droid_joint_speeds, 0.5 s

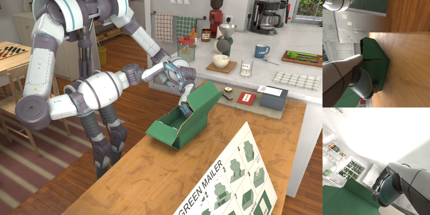R joints 42 49 -57 130 -48 -72 83, 655 -168 264, 90 -12 -42, 42 -3 91, 6, tips 21 43 152, 31 70 153, 6 69 154. L joints 38 28 -44 103 54 -39 -79, 695 -38 33, 78 -20 -59, 20 98 -7, 3, tips 14 -48 150, 30 -72 152, 6 -73 154. Torso joints 552. Base. Camera 1046 -1023 725, -42 74 -52, 87 48 -2

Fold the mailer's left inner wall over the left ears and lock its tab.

[0.17, 0.33, 0.10, 0.17, 1.07, 0.25, -0.30, 0.58, 0.000, -0.036, 0.001, -0.002, 0.038, 0.002, -0.002, 0.039, 0.000, 0.00, 0.00, 0.00, 0.00, 0.01, 0.00, -0.01, 1.00, 0.000, 0.000, 0.000, 0.000, 0.000, 0.000, 0.000, 0.000, 0.000, 0.001, 0.000, 0.000, 0.000]
